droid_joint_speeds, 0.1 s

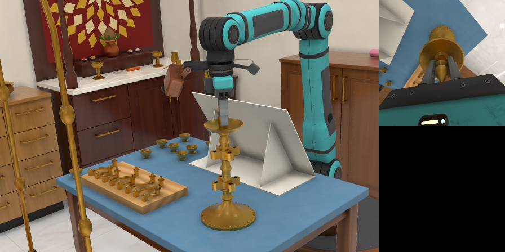R joints -35 3 89 0 88 48, 581 358 289, 0 0 -100, 24 97 0, 29. Base. Camera 1002 1486 642, -27 -92 -29, -95 30 -7

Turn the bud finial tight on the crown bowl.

[0.00, 0.00, 0.00, 0.00, 0.00, 0.00, 1.00, 0.000, 0.000, 0.00]
